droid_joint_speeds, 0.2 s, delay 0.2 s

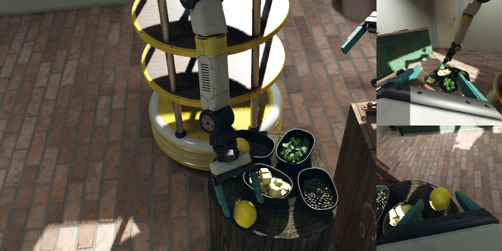R joints -18 102 -18 59 156 17 29, 760 38 58, 56 21 -80, 35 -94 0, 94. L joints 73 68 7 93 55 71 -7, 450 417 326, 63 -72 -28, -77 -53 -36, 110. Camera 1503 -48 1166, -70 -4 -72, 3 100 -9

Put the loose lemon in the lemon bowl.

[0.04, 0.11, 0.00, -0.23, -0.22, -0.10, 0.22, 0.14, 0.00, 0.00, 0.00, 0.00, 0.00, 0.00, 0.00, 0.00]
